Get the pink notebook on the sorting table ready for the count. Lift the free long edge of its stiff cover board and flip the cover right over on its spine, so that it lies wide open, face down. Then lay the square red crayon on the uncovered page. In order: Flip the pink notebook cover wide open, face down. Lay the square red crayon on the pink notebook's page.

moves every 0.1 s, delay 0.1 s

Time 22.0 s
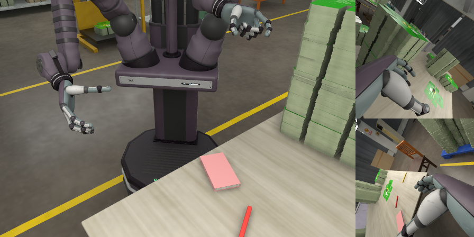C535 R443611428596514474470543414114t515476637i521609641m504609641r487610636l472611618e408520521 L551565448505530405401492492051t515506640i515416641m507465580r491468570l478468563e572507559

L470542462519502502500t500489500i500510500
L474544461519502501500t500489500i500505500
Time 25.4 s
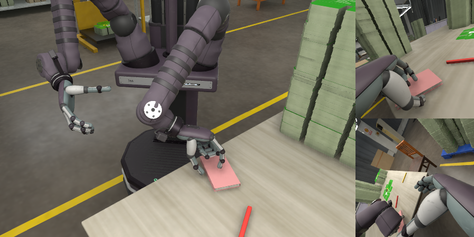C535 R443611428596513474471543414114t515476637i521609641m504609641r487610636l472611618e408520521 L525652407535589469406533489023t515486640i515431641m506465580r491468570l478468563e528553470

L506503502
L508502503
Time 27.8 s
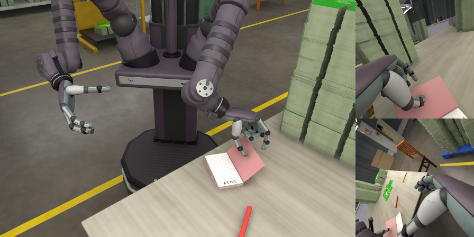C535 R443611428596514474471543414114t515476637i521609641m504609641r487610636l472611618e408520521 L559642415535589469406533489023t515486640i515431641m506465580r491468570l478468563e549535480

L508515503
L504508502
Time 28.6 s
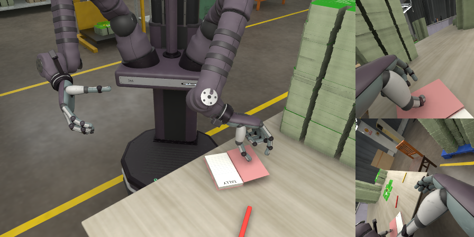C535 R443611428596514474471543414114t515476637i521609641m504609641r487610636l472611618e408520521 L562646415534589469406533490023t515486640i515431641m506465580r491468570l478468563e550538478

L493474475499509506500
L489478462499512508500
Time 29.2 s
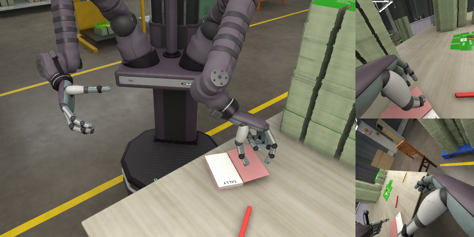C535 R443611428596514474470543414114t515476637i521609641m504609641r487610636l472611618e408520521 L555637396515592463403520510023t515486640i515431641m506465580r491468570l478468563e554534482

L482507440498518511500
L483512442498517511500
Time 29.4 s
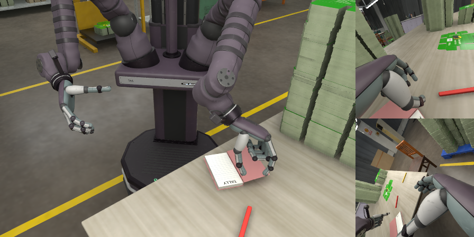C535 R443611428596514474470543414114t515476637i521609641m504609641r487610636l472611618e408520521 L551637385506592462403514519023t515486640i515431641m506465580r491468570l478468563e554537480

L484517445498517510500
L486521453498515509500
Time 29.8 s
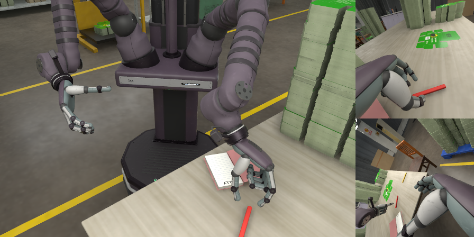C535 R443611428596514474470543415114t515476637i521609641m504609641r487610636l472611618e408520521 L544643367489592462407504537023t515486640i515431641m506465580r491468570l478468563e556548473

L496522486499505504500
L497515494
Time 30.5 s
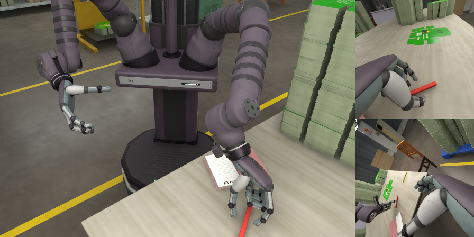C535 R443611428596514474470543414114t515476637i521609641m504609641r487610636l472611618e408520521 L542650362482591462410500543023t515486640i515431641m506465580r491468570l478468563e557556470

L500509501
L501514501t500495500i500505500
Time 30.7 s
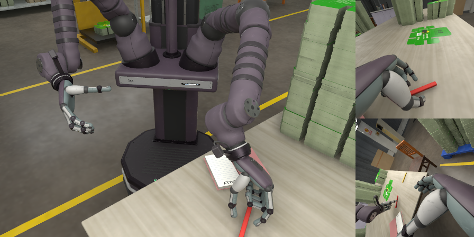C535 R443611428596514474471543414114t515476637i521609641m504609641r487610636l472611618e408520521 L542650362482591462410500543022t515485640i515432641m506465580r491468570l478468563e557556470

L501514501t500497499i500503499
L500511501t500491498i500509497m500500497r500499497l500500498
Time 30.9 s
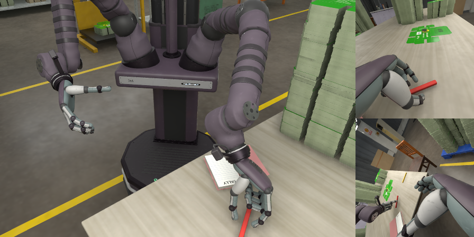C535 R443611428596514474470543414114t515476637i521609641m504609641r487610636l472611618e408520521 L542653362482591462410500543016t515481640i515436641m506465580r491468570l478468563e557558469

L500507501t500498500i500503500m500500499r500500499l500500499
L500503501t500496499i500505499m500500498r500500498l500500498
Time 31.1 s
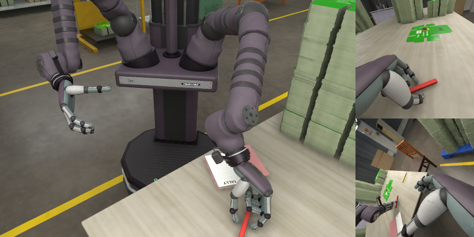C535 R443611428596514474470543414114t515476637i521609641m504609641r487610636l472611618e408520521 L543655362482591462410500543011t515478639i515439639m506465579r491468569l478468562e557559468

Lt499504501i499495501m500500502r500501502l500500501
Lt499505501i500496501r500500502
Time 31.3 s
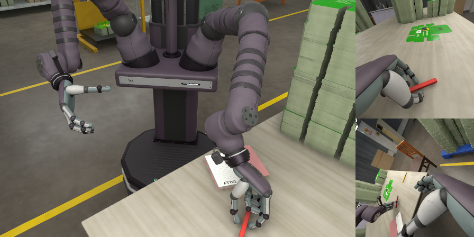C535 R443611429596513474471543414114t515476637i521609641m504609641r487610636l472611618e408520521 L542655362482591462410500543008t516476639i515441640m506465578r491468568l478468561e557559468

hold
Lt498505502i500498501
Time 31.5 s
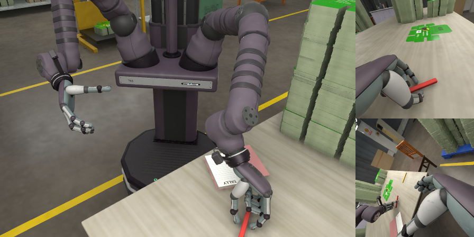C535 R443611428596513474471543414114t515476637i521609641m504609641r487610636l472611618e408520521 L543655362482591462410500543010t516477639i515438640m507465579r491468570l478468562e557559468

Lt499498501i500503501
Lt499497501
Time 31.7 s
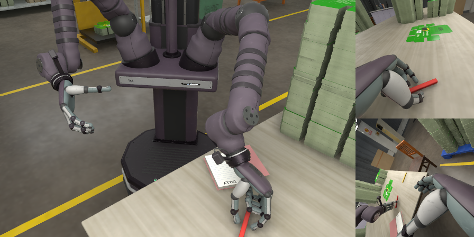C535 R443611428596513474471543414114t515476637i521609641m504609641r487610636l472611618e408520521 L543655362482591462410500543012t516478639i515437640m507465580r491468570l478468562e557559468

Lt499495500i500505500
Lt500495500i500506500
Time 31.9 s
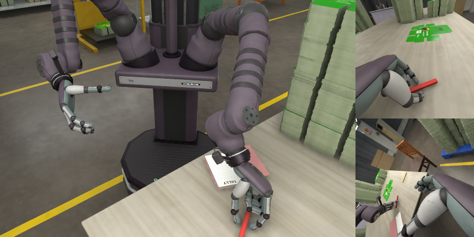C535 R443611429596513474471543414114t515476637i521609641m504609641r487610636l472611618e408520521 L543655362482591462410500543009t516477640i515440641m507465580r491468570l478468562e557559468

L500504501t500495500i500506500
Lt499495500i499506500
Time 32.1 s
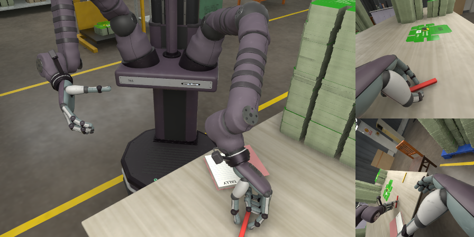C535 R443611428596513474471543414114t515476637i521609641m504609641r487610636l472611618e408520521 L542655362482591462410500543005t516475640i515444641m507465580r491468570l478468562e557559468

Lt499495500i500506500
Lt499494499i500506499
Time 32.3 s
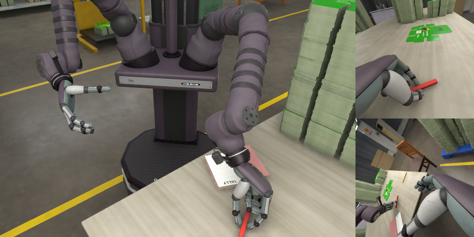C535 R443611428596514474471543414114t515476637i521609641m504609641r487610636l472611618e408520521 L543655361482591462410500543001t516472640i515446641m507465580r491468570l478468562e557559468

Lt499497499i500504498
Lt500491497i501509495m500500498r500500498l500500498
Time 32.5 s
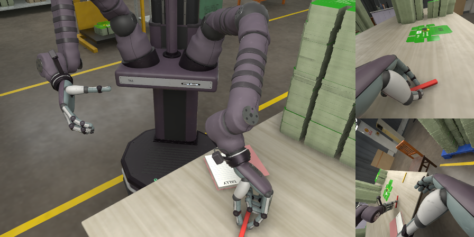C535 R443611428596514474471543414114t515476637i521609641m504609641r487610636l472611618e408520521 L543655361482591461410501543000t516471640i515447642m507465580r491468570l478468562e557559468

Lt500486496i502515494m500500496r500500496l500500497
Lt500484495i502517493m500500496
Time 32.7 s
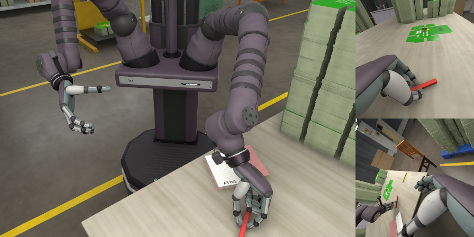C535 R443611428596513474471543414114t515476637i521609641m504609641r487610636l472611618e408520521 L543655361482591462410500543000t516470639i515448640m507465579r491468569l478468561e556559468

Lm500500496r500500496l500499497
L499500502i503515493m500500496r500499496l500499497
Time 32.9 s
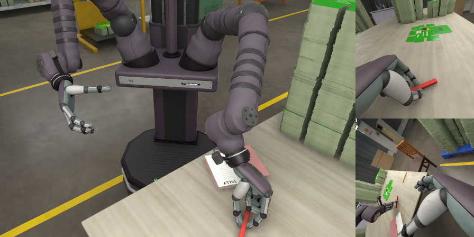C535 R443611428596513474471543414114t515476637i521609641m504609641r487610636l472611618e408520521 L543655361482591461410500543000t516470639i514449640m507465576r491468566l478468559e556559468

L499495502m500500496l500499497
L499488503m500500496r500499497l500499497
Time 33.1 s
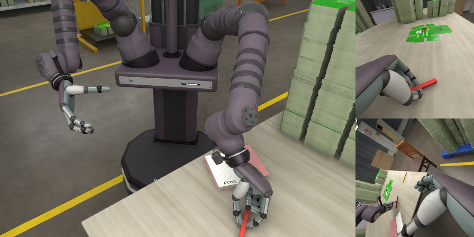C535 R443611428596514474471543414114t515476637i521609641m504609641r487610636l472611618e408520521 L543655361482591462410500543000t516470639i515448640m507465573r491467563l478467557e556559468

L500480504t500487496i502513494m500500496r500499497l500499497
L499477505t500492498i501509497m500500496r500499497l500499497
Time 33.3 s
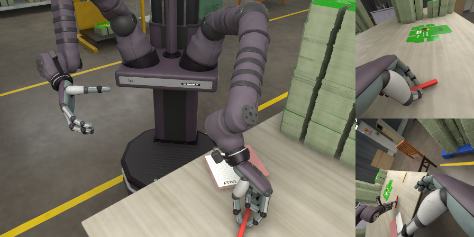C535 R443611428596514474471543414114t515476637i521609641m504609641r487610636l472611618e408520521 L542653362482591462410500543000t516470639i516448640m507465570r491466562l478467555e557559469

L499480506t500494498i501507497m500499497r500499497
L499487505r500498498l499499499
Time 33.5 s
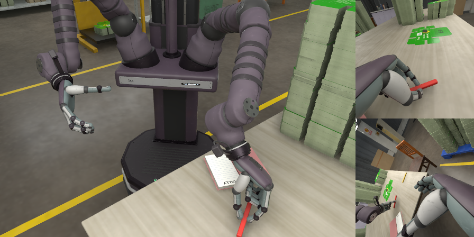C535 R443611428596514474471543414114t515476637i521609641m504609641r487610636l472611618e408520521 L542649362482591462410500543000t516470639i515448641m507464568r491466560l478466553e557556470

Lm500498499
hold
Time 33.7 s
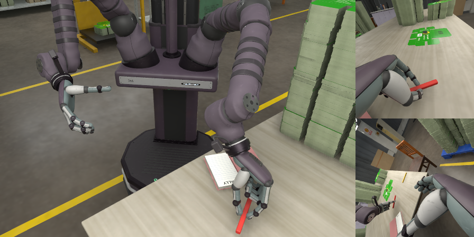C535 R443611428596513474471543414114t515476637i521609641m504609641r487610636l472611618e408520521 L542647363482591462410500543000t516471639i516448640m507464567r491464558l477465553e558554471

hold
L498493511500497500500
L496487523500493500500
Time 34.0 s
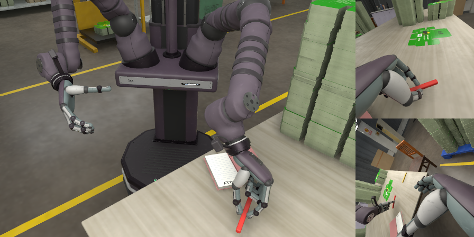C535 R443611428596514474471543414114t515476637i521609641m504609641r487610636l472611618e408520521 L542647363482591462410500543000t516471639i516448640m507462566r491464558l477465553e558553471

L493482536500488500500
L491482544500485500500t500492498i500508497
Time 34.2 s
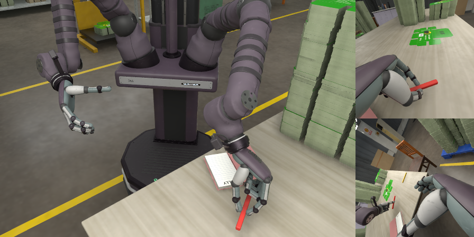C535 R443611428596514474471543414114t515476637i521609641m504609641r487610636l472611618e408520521 L542646366483591461408500540000t516471639i516448640m507462566r491464558l477465553e558551472

L490485551500483500500t501490498i501510496
L488487556500482500500t501489498i502511496
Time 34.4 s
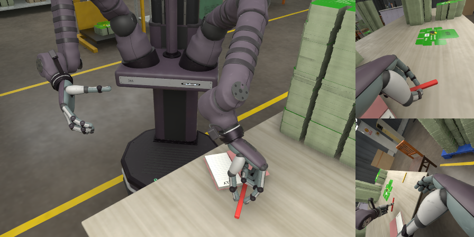C535 R443611428596513474471543414114t515476637i521609641m504609641r487610636l472611618e408520521 L541643373486591460405500532000t516471639i515448640m507462566r491464558l477465553e556545475

L489492560501481500500t501487497i502513495
L488497561501480500500t501486496i502514494m500500499r500500499l500499499
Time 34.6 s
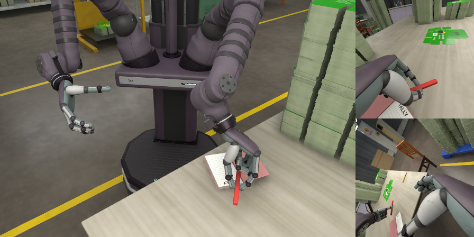C535 R443611428596513474471543414114t515476637i521609641m504609641r487610636l472611618e408520521 L539640382490590458403500523000t516470639i515448641m507462566r491464558l477465553e555540478

L489505558501481500500t501485496i502516493
L489512552501482500500
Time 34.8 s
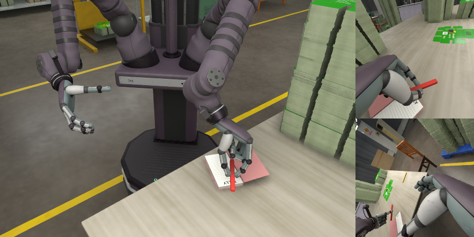C535 R443611428596513474471543414114t515476637i521609641m504609641r487610636l472611618e408520521 L538640392495590458401500511000t516470639i515448641m507462566r491464558l477465552e554536480

L492519542501484500500
L494523531501487500500
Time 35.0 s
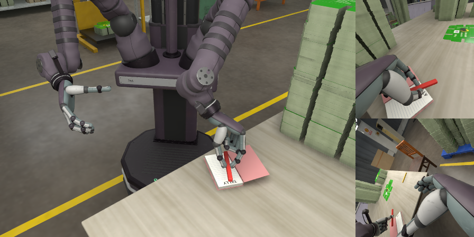C535 R443611428596513474471543414114t515476637i521609641m504609641r487610636l472611618e408520521 L536641401499590457400500501000t516470639i515448641m507462565r491464557l477464552e552534481

L496524520501491500500
L497522512501495500500t501490497i502511495
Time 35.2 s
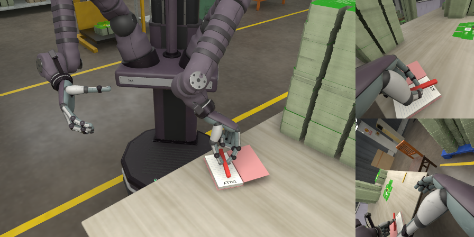C535 R443611428596513474471543414114t515476637i521609641m504609641r487610636l472611618e408520521 L535645407503591458400500492000t516470640i515448641m507462565r491464557l477464552e550535480

L499516506t500494498i501507497
L500510503m500500501
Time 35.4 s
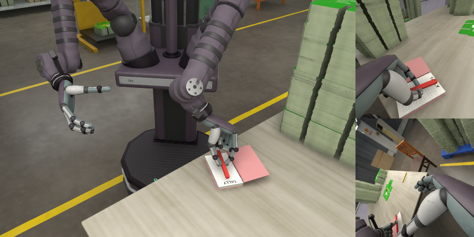C535 R443611428596514474471543414114t515476637i521609641m504609641r487610636l472611618e408520521 L535649410504591458401500488000t516470640i515448641m507462565r491464557l477464552e549537479

L501505501r500500501l500501501
hold
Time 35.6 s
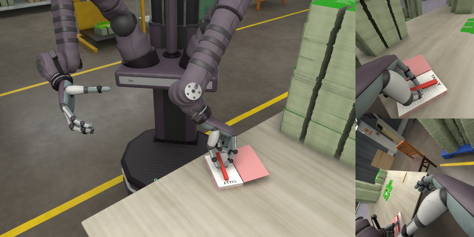C535 R443611428596514474471543414114t515476637i521609641m504609641r487610636l472611618e408520521 L535651410505591459401500488000t516470639i515448641m507462566r491464557l477464552e548539478

hold
L500499501
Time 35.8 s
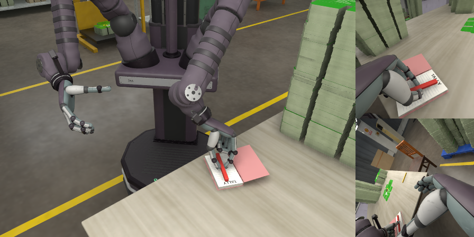C535 R443611428596513474471543414114t515476637i521609641m504609641r487610636l472611618e408520521 L535652410505591459401500488000t516470639i515448641m507462566r491464558l477465552e548539477

hold
Lt501495499i501506498
Lt500498500i500502500
Lt500501500i500499500
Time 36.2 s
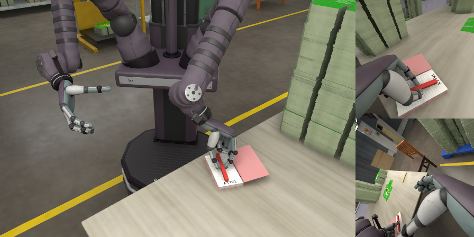C535 R443611428596513474471543414114t515476637i521609641m504609641r487610636l472611618e408520521 L535652410505591459401500488000t516470639i515448641m507462566r491464558l477465553e548539478

Lt500503500i500497500
Lt500505500i500495500
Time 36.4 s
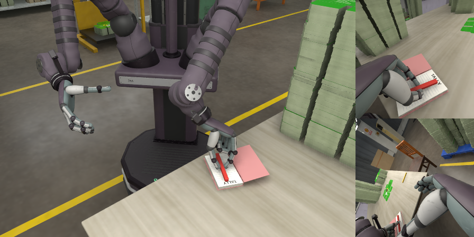C535 R443611428596513474471543414114t515476637i521609641m504609641r487610636l472611618e408520521 L535652410505591459401500488002t516472640i515447641m507462566r491464558l477465553e548539478

Lt500509500i500489500m500502506r500502505l501502504
Lt499506500i500491500m500501507r500504508l501502505
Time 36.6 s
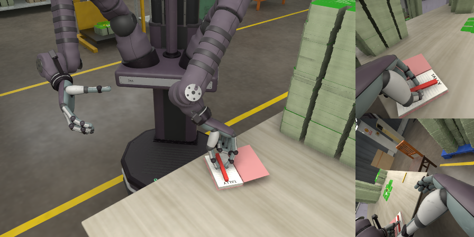C535 R443611428596513474471543414114t515476637i521609641m504609641r487610636l472611618e408520521 L535652410505591459401500488006t516474640i515445641m507462566r491464558l477465553e548539478

Lt499503500i500493500m500501507r500503508l500501506
Li500498500m499501507r500501506l500501506
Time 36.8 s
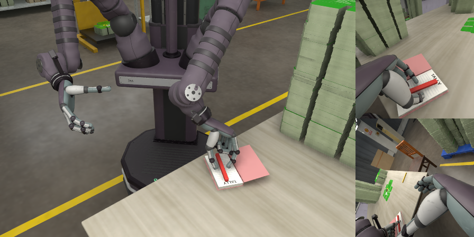C535 R443611428596513474471543414114t515476637i521609641m504609641r487610636l472611618e408520521 L535652410505591459401500488014t516479640i515437641m507464571r491466563l478467556e548539478

Li500501500m499501506
L500499501r500500502
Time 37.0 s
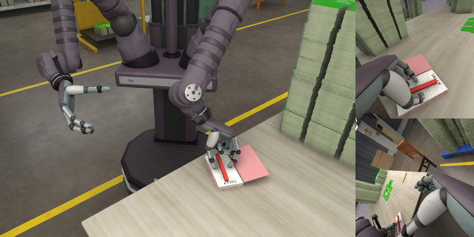C535 R443611428596513474471543414114t515476637i521609641m504609641r487610636l472611618e408520521 L535652410505591459401500488015t516480640i515435641m507465576r491468568l477467560e548539478

L500493501i500501500
L500486502t499500500
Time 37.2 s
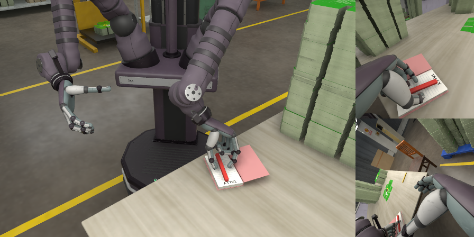C535 R443611428596513474471543414114t515476637i521609641m504609641r487610636l472611618e408520521 L535652410505591459401500488014t515480640i515436641m506465579r491468569l478468562e548539478

L500476503r500500501
L501470504m500500501
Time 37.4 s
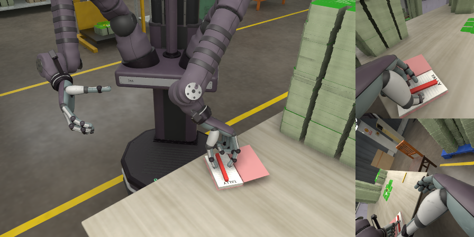C535 R443611428596513474471543414114t515476637i521609641m504609641r487610636l472611618e408520521 L535650410505591459401500488014t515480640i515436641m506465579r491468569l478468562e548538478

L501462508
L501457512
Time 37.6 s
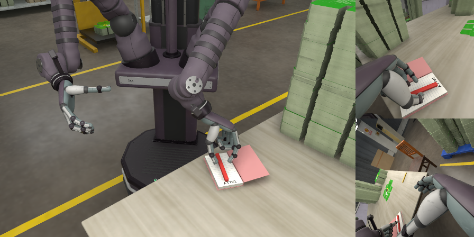C535 R443611428596513474471543414114t515476637i521609641m504609641r487610636l472611618e408520521 L535646411505591459401500488014t515480640i515436641m506465579r491468570l478468562e549535480

L500454518
L501456522
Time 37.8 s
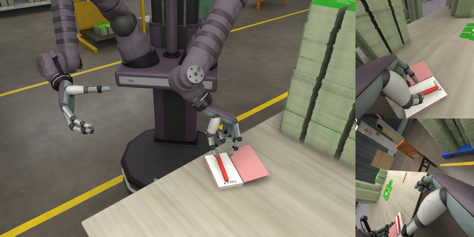C535 R443611428596513474471543414114t515476637i521609641m504609641r487610636l472611618e408520521 L535639413505591459401500488014t515480640i515436641m506465580r491468570l478468562e551531484

L501463524
L501471522
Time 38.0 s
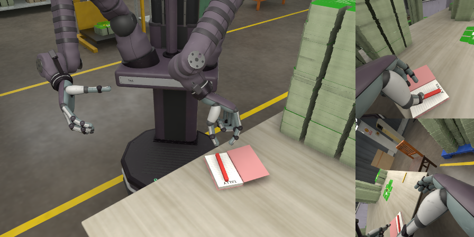C535 R443611428596513474471543414114t515476637i521609641m504609641r487610636l472611618e408520521 L535631416505591458401500488014t515480640i515436641m506465580r491468570l478468562e553526489

L500482515
hold
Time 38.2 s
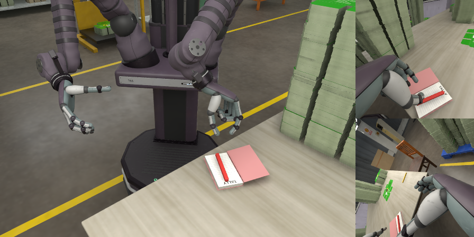C535 R443611428596513474471543414114t515476637i521609641m504609641r487610636l472611618e408520521 L535626420505591458401500488014t515480640i515436641m506465580r491468570l478468562e554522494

L501497503
hold
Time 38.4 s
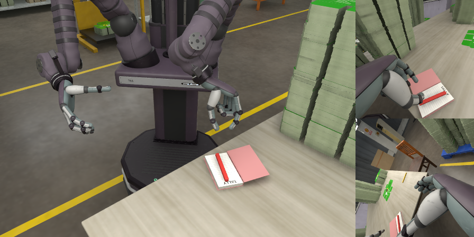C535 R443611428596513474471543414114t515476637i521609641m504609641r487610636l472611618e408520521 L535623422505591459401500488014t515480640i515436641m506465580r491468570l478468562e555521496

hold
hold
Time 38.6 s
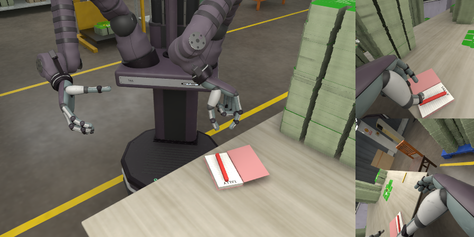C535 R443611428596513474471543414114t515476637i521609641m504609641r487610636l472611618e408520521 L535623422505591459401500488014t515480640i515436641m506465580r491468570l478468562e555521496

hold
hold
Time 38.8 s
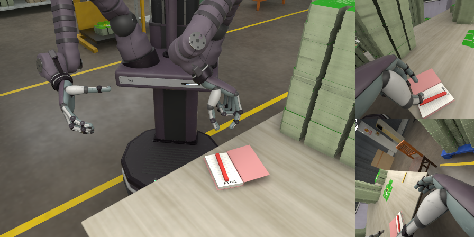C535 R443611428596513474471543414114t515476637i521609641m504609641r487610636l472611618e408520521 L535623422505591459401500488014t515480640i515436641m506465580r491468570l478468562e555521496

hold
hold
